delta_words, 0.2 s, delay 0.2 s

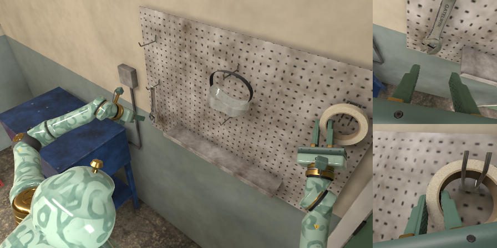R 380 476 555, 23 -51 83, 78 -42 -47, 21. L -216 728 905, 49 66 57, 80 -7 -60, 46. Camera 1939, 0 65 76, 100 0 0

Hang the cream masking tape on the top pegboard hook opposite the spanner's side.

R right 2 down 9 away 2 tipaway 1 tipright 1 close 20 L right 0
